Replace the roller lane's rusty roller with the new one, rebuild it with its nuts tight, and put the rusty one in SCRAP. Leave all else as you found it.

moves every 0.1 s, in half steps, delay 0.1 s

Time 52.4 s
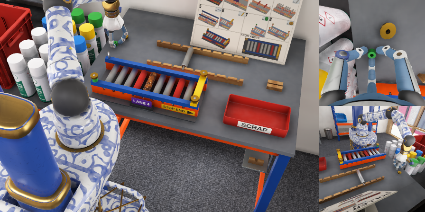C548 R447762578500600500575500434026t500479646i518510646m482511646e414670509

R502474499t500494501i505503501m495503501
R501454497500502500500i505503501m495503501
R499444491500506500500m497502500
R497442485500512500500
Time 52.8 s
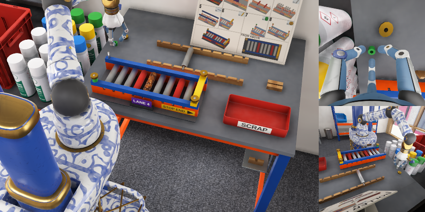C548 R447757577500600500574500433036t500474647i522513646m477513647e414667508

R496446476499524498500t500499500
R495450467497536499500
R491456455498542501500
R491460443500546500500
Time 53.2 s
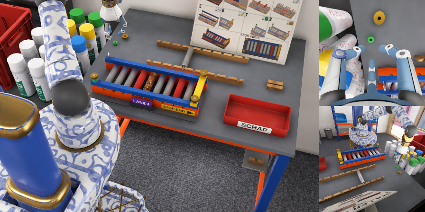C548 R446746573500600500562500422039t500472647i524514647m476514647e410658503

R488464433499550498500e455458458
R487468427497554499500
R486474418497560499500
R483480407497564499500
